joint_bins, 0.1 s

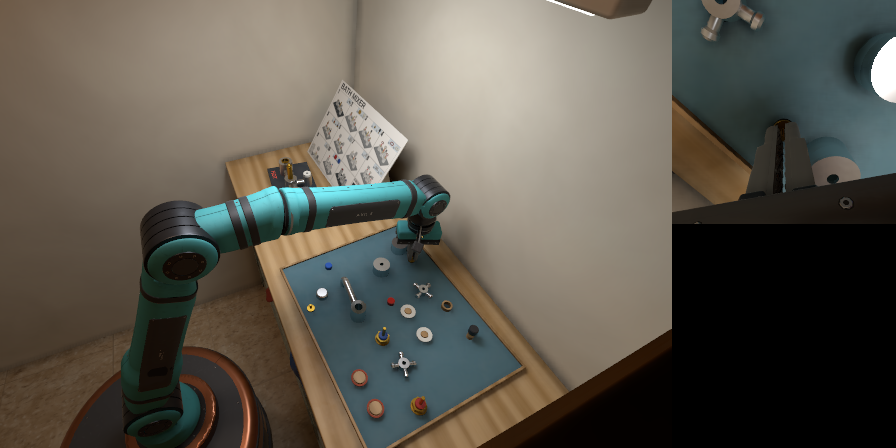R joints 18 19 85 0 76 -65, 801 -243 31, 0 0 -100, -73 69 0, 5. Camera 214 -563 825, 46 51 -73, 74 -67 0

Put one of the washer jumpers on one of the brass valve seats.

128 127 126 128 131 128 0
